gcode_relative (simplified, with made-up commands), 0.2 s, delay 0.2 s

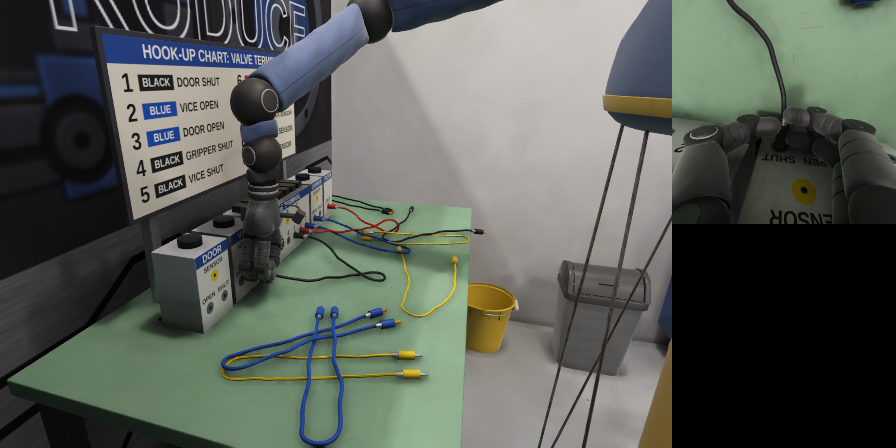R 797 -209 885, 3 -1 -100, 27 96 0, 4, tips 0 -16 159, 15 8 160, -15 13 161. Base. Camera 673 595 1287, -3 -94 -33, -100 3 0

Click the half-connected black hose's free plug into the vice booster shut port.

G91 G1 X3.7 Y-1.7 Z0.2 A0.0 B0.0 C0.0 S0.0
